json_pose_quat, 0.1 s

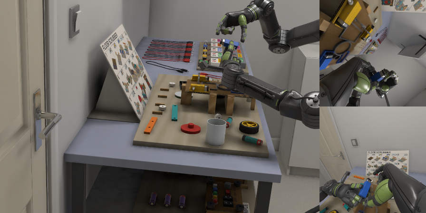R 503 -36 1108, 12 74 -66, 98 2 20, 54, tips 15 -1 124, 15 94 125, 6 43 74, -10 40 66, -21 39 60. L 501 2 1073, -12 -75 65, -15 66 73, 17, tips 15 -31 124, 23 -63 125, 7 -63 125, -10 -43 56, -22 -42 51. Base. Camera 598 1779 1453, 8 -94 -34, -99 -10 6
{"right": {"position": [0.503, -0.036, 1.108], "rotation": [0.220, -0.608, -0.680, -0.347], "gripper": 0.054, "thumb": [0.015, -0.001, 0.124], "index": [0.015, 0.094, 0.125], "middle": [0.006, 0.043, 0.074], "ring": [-0.010, 0.040, 0.066], "little": [-0.021, 0.039, 0.060]}, "left": {"position": [0.501, 0.002, 1.073], "rotation": [0.908, 0.408, -0.089, 0.045], "gripper": 0.017, "thumb": [0.015, -0.031, 0.124], "index": [0.023, -0.063, 0.125], "middle": [0.007, -0.063, 0.125], "ring": [-0.010, -0.043, 0.056], "little": [-0.022, -0.042, 0.051]}, "base": [0.000, 0.000, 0.000]}

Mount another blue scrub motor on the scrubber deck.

{"right": {"position": [0.503, -0.036, 1.107], "rotation": [0.222, -0.610, -0.677, -0.347], "index": [0.014, 0.095, 0.126]}, "left": {"position": [0.501, 0.001, 1.073], "gripper": 0.002, "thumb": [0.017, -0.051, 0.117], "index": [0.021, -0.052, 0.121], "middle": [0.006, -0.053, 0.121], "little": [-0.021, -0.041, 0.051]}}
